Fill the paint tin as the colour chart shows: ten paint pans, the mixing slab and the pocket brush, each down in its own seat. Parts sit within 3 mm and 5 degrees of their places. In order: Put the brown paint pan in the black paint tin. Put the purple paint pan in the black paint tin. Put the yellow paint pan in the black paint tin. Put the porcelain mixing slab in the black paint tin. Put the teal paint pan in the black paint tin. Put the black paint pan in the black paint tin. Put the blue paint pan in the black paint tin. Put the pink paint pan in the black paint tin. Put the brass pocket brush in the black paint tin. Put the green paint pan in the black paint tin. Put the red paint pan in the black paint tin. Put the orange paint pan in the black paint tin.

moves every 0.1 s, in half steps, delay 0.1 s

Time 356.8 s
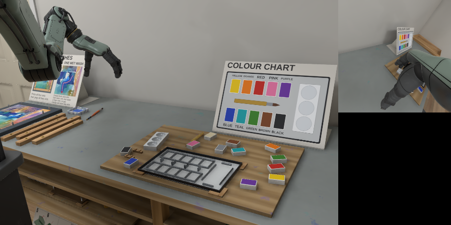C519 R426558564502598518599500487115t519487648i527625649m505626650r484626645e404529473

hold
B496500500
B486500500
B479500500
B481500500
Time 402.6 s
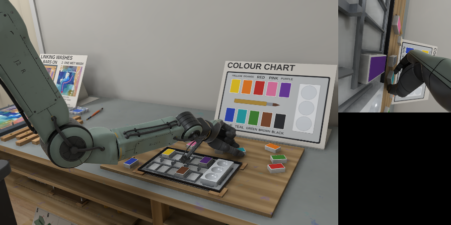C519 R547617492581559506495498600023t520527649i520585650m508552590r487549579e435565412

Rt500504499i500496499m500500499r500499500
R500500500t500499501i500500501m500500501r500500501
Rt499502501i500496501
Rt500505501i501494501
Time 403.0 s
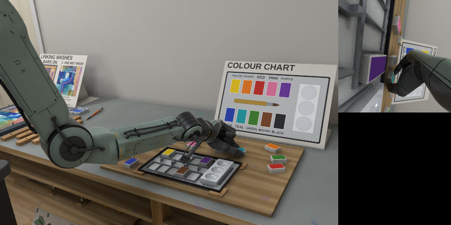C519 R547617492581559506495498600018t520530649i520581650m508552589r487548579e435565412

Rt500505500
Rt500501499i500497499
Rt500505498i500494498r500500499
Rt500509498i501491498m500500497r500500497
Rt501512497i502489497m500500496r500500496
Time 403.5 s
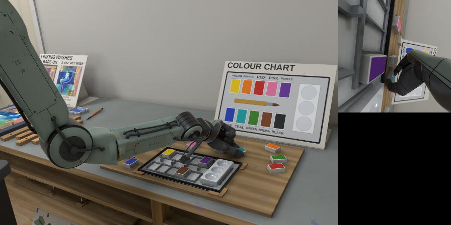C519 R547617492581559506494498600014t519532649i520577650m508552589r487548579e435565411

Rm500500496
Rt501511498m500500496r500500497
Rm500500496r500500497
Rm500500496r500500497
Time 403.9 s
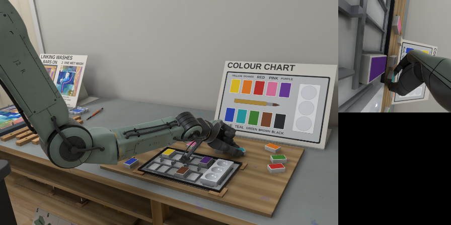C519 R547617492581559506494498600013t519533649i521577650m508553584r487549574e435565411

Rm500500496r500501497
R500498500
R500488500m500500497r500501497
R499476498
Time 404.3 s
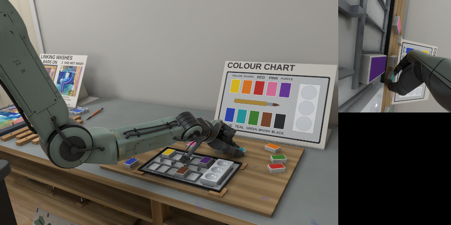C519 R547617492581559506494498600013t519533649i521577650m508553579r487550571e435565411

R491466496500496500500m500501497r500501497
R480462492500492500500
R466468487500484500500
R448478480500476500500
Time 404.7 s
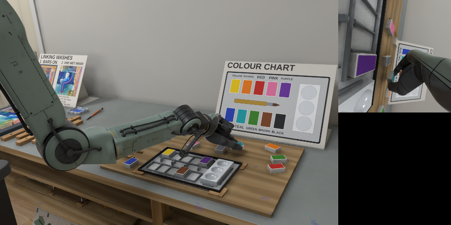C519 R544609491580559509490498599013t519533649i521577650m508554576r487551568e431566408

R434488474500470500500
R425498470500468500500
R423502471500466500500
R425500470500466500500
